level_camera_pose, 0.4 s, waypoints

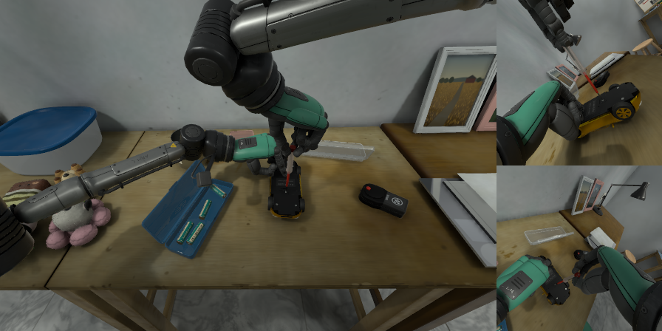R 71 240 312, 5 99 9, 95 -8 31, 2, tips 15 39 124, 24 57 125, 6 54 125, -10 43 56, -22 41 52. L 74 366 380, 59 80 6, -80 60 -5, 0, tips 21 -44 80, 17 -50 125, 6 -44 74, -10 -40 66, -22 -39 60. Base. Head 5 25. Camera 416, -2 67 75, 100 2 0
R518560328505599509595492531002t500500500i500500500m500500500r500500500l500500500 L519591345559580506420560495000t500500500i500500500m500500500r500500500l500500500 B500500500 E500500

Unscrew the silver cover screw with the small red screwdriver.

R518560333505600496596496528000t502509497i498491497m500498499 L519592345559580506420559495000t500501500i499497500l500500501 E499500
